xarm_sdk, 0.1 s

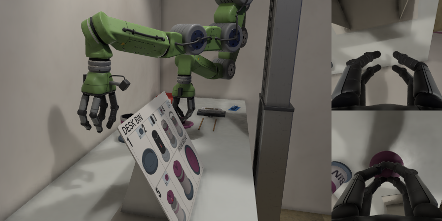R 259 134 111, 0 1 -100, -99 17 1, 0, tips 19 -6 146, 18 4 146, -18 5 146, -18 -5 147. L 416 610 211, 6 -1 -100, 21 98 0, 26, tips 19 21 146, 18 -21 147, -18 -21 147, -18 21 146. Base. Camera 61 1347 465, 21 -94 -26, -97 -22 2
right.set_servo_cartesian([258.9, 133.5, 110.7, 179.7, 0.6, -99.8])
right.set_gripper_position(0)
right.move_thumb(18.9, -5.7, 145.6)
right.move_index(18.4, 4.3, 145.9)
right.move_middle(-18.4, 4.9, 146.1)
right.move_ring(-18.4, -5.0, 146.6)
left.set_servo_cartesian([416.1, 610.1, 211.2, 179.7, 3.2, 168.1])
left.set_gripper_position(175)
left.move_thumb(18.8, 20.6, 146.2)
left.move_index(18.4, -21.4, 146.6)
left.move_middle(-18.4, -21.2, 147.0)
left.move_ring(-18.4, 21.1, 146.3)
base.move(0.0, 0.0, 0.0)

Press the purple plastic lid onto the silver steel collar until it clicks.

right.set_servo_cartesian([300.4, 138.1, 143.8, 179.8, 0.4, -99.8])
right.move_thumb(18.5, 13.8, 134.4)
right.move_index(18.4, -26.3, 126.1)
right.move_middle(-18.4, -25.7, 126.0)
right.move_ring(-18.4, 27.3, 125.1)
left.set_servo_cartesian([416.1, 610.3, 211.1, 179.7, 3.2, 168.1])
left.set_gripper_position(178)
left.move_thumb(18.8, 20.3, 146.1)
left.move_index(18.4, -22.1, 147.1)
left.move_middle(-18.4, -21.1, 147.0)
left.move_ring(-18.4, 21.6, 147.2)
base.move(0.0, -0.2, 0.0)
